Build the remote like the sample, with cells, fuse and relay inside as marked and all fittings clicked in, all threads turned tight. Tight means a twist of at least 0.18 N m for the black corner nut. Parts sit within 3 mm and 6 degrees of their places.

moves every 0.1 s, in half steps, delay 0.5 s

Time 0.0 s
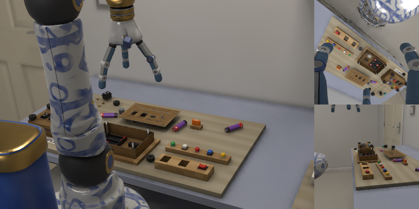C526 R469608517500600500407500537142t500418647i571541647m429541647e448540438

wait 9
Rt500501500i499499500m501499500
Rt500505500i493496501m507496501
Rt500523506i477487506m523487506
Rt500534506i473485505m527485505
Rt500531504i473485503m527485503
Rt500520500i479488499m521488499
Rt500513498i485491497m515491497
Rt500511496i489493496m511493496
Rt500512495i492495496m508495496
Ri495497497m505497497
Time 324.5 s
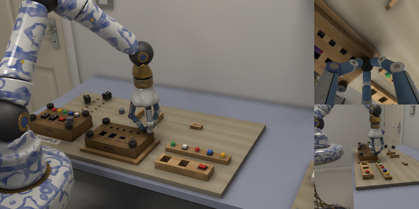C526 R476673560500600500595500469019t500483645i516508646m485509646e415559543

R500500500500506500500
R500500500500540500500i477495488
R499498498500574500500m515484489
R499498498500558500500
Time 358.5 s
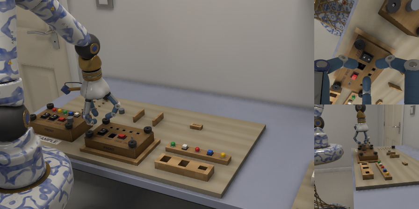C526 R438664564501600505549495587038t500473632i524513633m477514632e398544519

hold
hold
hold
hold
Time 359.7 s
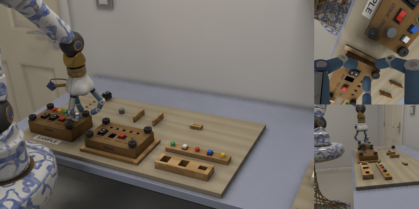C526 R425664573501600505549495587038t500473632i524513633m477514632e385544529

R511512603501510502500
R511512603501510502500
R511512603500510500500
R511514603500510500500
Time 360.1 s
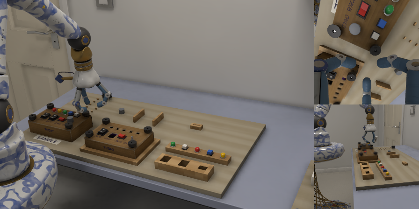C526 R428667594501600502555497583045t500469632i526515633m474515632e386552546

R511514603502510499500e512576561
R511512603502508499500e515584558
R512512600500508500500
R513512584500508500500
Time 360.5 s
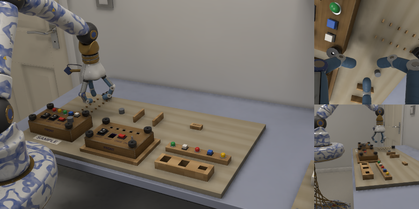C526 R430670616500600501561499579045t500469632i527515633m474516632e387563562

R508508562502506499500
R503502532
hold
hold
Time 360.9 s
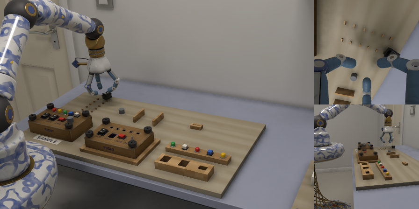C526 R432673639500600500566500575045t500469632i527515633m474516632e391581575

hold
hold
R500500500
R498512501
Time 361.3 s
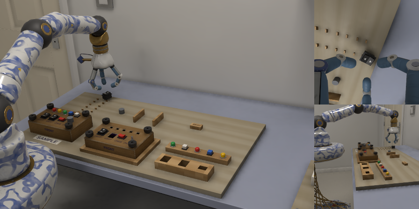C526 R433675652500600499570501572045t500469632i527515633m474516632e397596582

R497532504
R499542503
R500538500
R500524500
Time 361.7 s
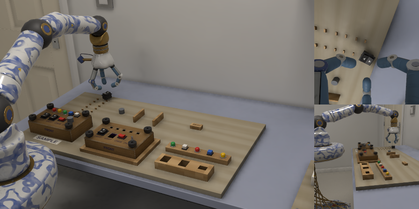C526 R433675652500600500570500572045t500469632i527515633m474516632e397596582

hold
R500502500
hold
hold
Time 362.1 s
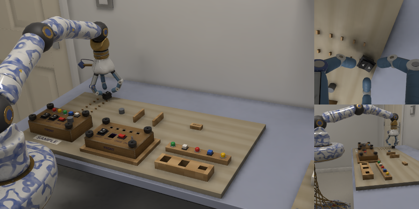C526 R433682653500600500570500572045t500469632i527515633m474516632e397599583

Rt500503501i495497500m504497501
hold
Rt500503500m504497500
Rt500506500i495497500m505497500
Ri495497500m505497500
Ri495497500m505497500
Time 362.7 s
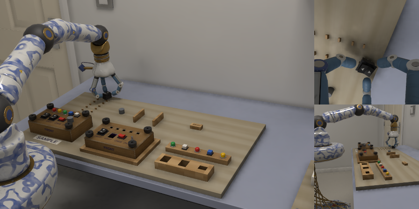C526 R433684653500600500570500572045t500469632i527515633m474516632e397600583

Rt500499499i499500499m501500499
Rt500501498i496498497m504498497
Rt500502498i495497496m505497496
hold
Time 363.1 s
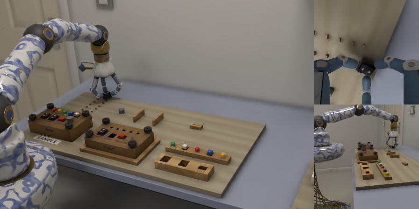C526 R433684653500600500570500572034t500474633i521512633m479512633e397600583

Ri495498498
Rm505498498
R499498498
R499496498
